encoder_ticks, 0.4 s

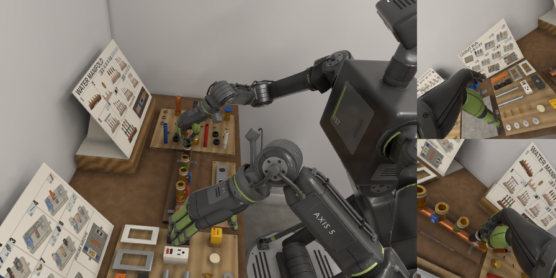R joints 43 31 -40 107 25 -93 47, 535 -171 937, -1 0 -100, 100 -9 -1, 0, tips 17 44 123, 24 52 125, 7 47 123, -10 43 56, -22 42 51. L joints 74 58 -50 106 64 -90 39, 521 299 1111, 0 0 -100, -100 0 0, 96, tips 15 12 123, 21 -106 124, 4 -106 125, -13 -107 122, -28 -104 102. Torso joints 450. Base. Camera 584 650 1635, -11 -76 -64, -99 8 8
2535,2396,1591,3261,2330,993,2579,0,17,44,123,24,52,125,7,47,123,-10,43,56,-22,42,51,2893,2713,1481,3260,2778,1026,2487,96,15,12,123,21,-106,124,4,-106,125,-13,-107,122,-28,-104,102,450,0,0,2048

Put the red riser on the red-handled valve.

2548,2392,1595,3266,2337,974,2577,0,17,58,118,22,45,122,6,43,121,-11,44,55,-22,42,51,2892,2716,1483,3263,2779,1026,2488,96,15,12,123,21,-106,124,4,-106,125,-13,-107,122,-28,-104,102,450,0,0,2048
